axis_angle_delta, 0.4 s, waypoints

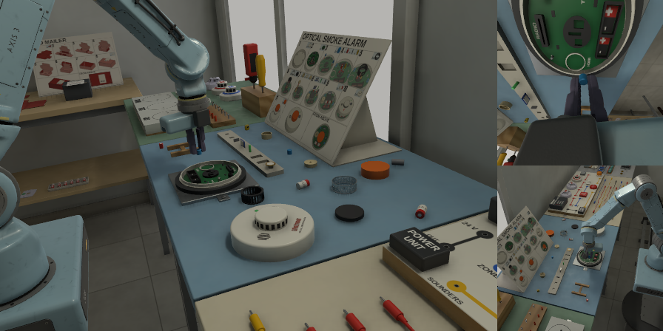R 469 179 70, 0 0 -100, -97 -26 -1, 11. Base. Camera 301 -716 384, 28 88 -38, 94 -33 -9

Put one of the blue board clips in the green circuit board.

position: -0.5 -8.8 -0.5; rotation: -0.01 -0.01 -1.00 24.1; gripper: 0.7
